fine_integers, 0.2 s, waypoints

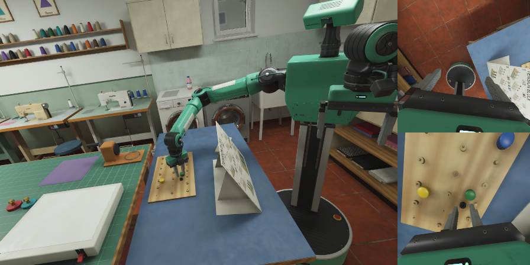R 512 -611 873, 0 1 -100, -91 41 1, 28. L 610 51 1253, 0 0 -100, 0 -100 0, 110. Base. Camera 1142 -34 1511, -75 -50 -44, -50 86 -12
51194,-61075,87293,17006,-26398,-108,2785,61042,5061,125272,-31399,-7,29,11000,0,0,0

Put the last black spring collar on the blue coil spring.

51613,-60866,86958,16913,-26420,-25,2785,61016,5033,125290,-31395,-4,7,11000,3,0,0
